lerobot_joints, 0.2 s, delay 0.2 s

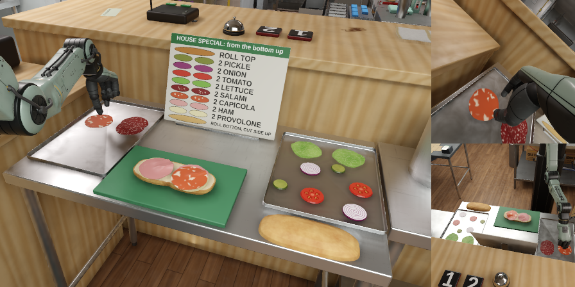R joints -28 27 70 -4 -60 6, 680 327 68, 0 0 -100, 92 39 0, 22, tips 19 27 148, 20 84 150, 8 52 89, -13 48 80. Torso joints 787. Base. Camera -44 -516 609, 73 40 -54, 50 -86 4
{"j1.pos": -28.0, "j2.pos": 26.7, "j3.pos": 70.1, "j4.pos": -4.0, "j5.pos": -59.9, "j6.pos": 6.1, "grip.pos": 19, "thumb_x.pos": 19.3, "thumb_y.pos": 27.4, "thumb_z.pos": 148.4, "index_x.pos": 19.9, "index_y.pos": 84.5, "index_z.pos": 150.1, "middle_x.pos": 8.4, "middle_y.pos": 52.2, "middle_z.pos": 89.4, "ring_x.pos": -13.4, "ring_y.pos": 48.2, "ring_z.pos": 79.6, "t1.pos": 786.5, "forward.pos": 0.0, "left.pos": 0.0, "turn_left.pos": 0.0}

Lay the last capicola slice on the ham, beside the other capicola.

{"j1.pos": -27.9, "j2.pos": 27.1, "j3.pos": 66.1, "j4.pos": -4.0, "j5.pos": -56.4, "j6.pos": 6.2, "grip.pos": 19, "thumb_x.pos": 19.4, "thumb_y.pos": 27.1, "thumb_z.pos": 148.4, "index_x.pos": 19.8, "index_y.pos": 85.1, "index_z.pos": 150.1, "middle_x.pos": 8.3, "middle_y.pos": 52.4, "middle_z.pos": 90.1, "ring_x.pos": -13.4, "ring_y.pos": 48.2, "ring_z.pos": 79.7, "t1.pos": 786.5, "forward.pos": 0.0, "left.pos": 0.0, "turn_left.pos": 0.0}
